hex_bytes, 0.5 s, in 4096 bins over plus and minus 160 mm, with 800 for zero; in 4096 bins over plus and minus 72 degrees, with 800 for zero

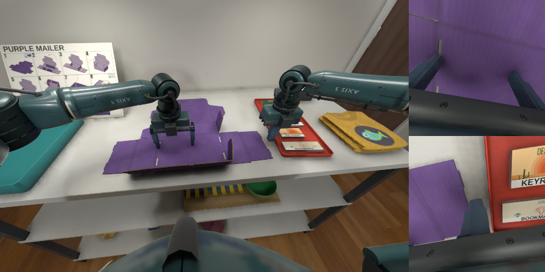R 237 363 396, -1 100 1, 99 1 10, 0. L -103 377 380, -1 100 3, 99 0 12, 109. Base. Head -6 42. Camera 1192, 0 67 74, 100 0 0

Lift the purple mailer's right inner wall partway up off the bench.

7FF806834800800800FFF800800800800800800000800800800800800
